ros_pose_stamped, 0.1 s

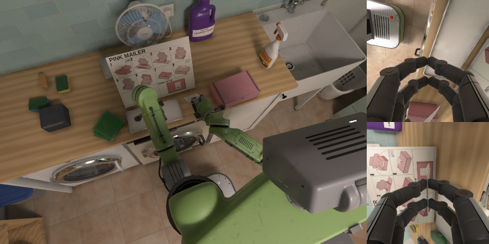R 506 -20 1077, 79 0 -61, -61 0 -79, 0, tips 18 -6 146, 18 5 147, -18 5 146, -18 -7 146. L 502 175 1060, 3 -15 -99, 98 19 0, 0, tips 19 5 146, 18 -8 146, -18 -5 146, -18 8 146. Base. Camera 95 234 2021, 33 -15 -93, -37 -93 2
right_pose: {position: {x: 0.5058, y: -0.0200, z: 1.0772}, orientation: {x: -0.634, y: 0.636, z: -0.313, w: 0.310}}
right_gripper: {position: 0.0000}
right_thumb: {thumb_x: 0.0180, thumb_y: -0.0063, thumb_z: 0.1464}
right_index: {index_x: 0.0184, index_y: 0.0052, index_z: 0.1466}
right_middle: {middle_x: -0.0184, middle_y: 0.0050, middle_z: 0.1458}
right_ring: {ring_x: -0.0184, ring_y: -0.0068, ring_z: 0.1457}
left_pose: {position: {x: 0.5019, y: 0.1748, z: 1.0599}, orientation: {x: 0.633, y: 0.770, z: -0.049, w: 0.060}}
left_gripper: {position: 0.0000}
left_thumb: {thumb_x: 0.0186, thumb_y: 0.0052, thumb_z: 0.1462}
left_index: {index_x: 0.0184, index_y: -0.0078, index_z: 0.1464}
left_middle: {middle_x: -0.0184, middle_y: -0.0050, middle_z: 0.1457}
left_ring: {ring_x: -0.0184, ring_y: 0.0080, ring_z: 0.1456}
base: {forward: 0.0000, left: 0.0000, turn_left: 0.000}

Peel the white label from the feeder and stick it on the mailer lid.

right_pose: {position: {x: 0.5059, y: -0.0196, z: 1.0772}, orientation: {x: -0.634, y: 0.636, z: -0.313, w: 0.310}}
right_thumb: {thumb_x: 0.0177, thumb_y: 0.0037, thumb_z: 0.1415}
right_index: {index_x: 0.0184, index_y: -0.0080, index_z: 0.1403}
right_middle: {middle_x: -0.0174, middle_y: -0.0060, middle_z: 0.1407}
right_ring: {ring_x: -0.0184, ring_y: 0.0051, ring_z: 0.1406}
left_pose: {position: {x: 0.5020, y: 0.1752, z: 1.0597}, orientation: {x: 0.633, y: 0.770, z: -0.049, w: 0.060}}
left_thumb: {thumb_x: 0.0186, thumb_y: 0.0030, thumb_z: 0.1452}
left_index: {index_x: 0.0184, index_y: -0.0045, index_z: 0.1445}
left_middle: {middle_x: -0.0184, middle_y: -0.0009, middle_z: 0.1445}
left_ring: {ring_x: -0.0184, ring_y: 0.0047, ring_z: 0.1442}
base: {forward: -0.0047, left: -0.0556, turn_left: 0.004}
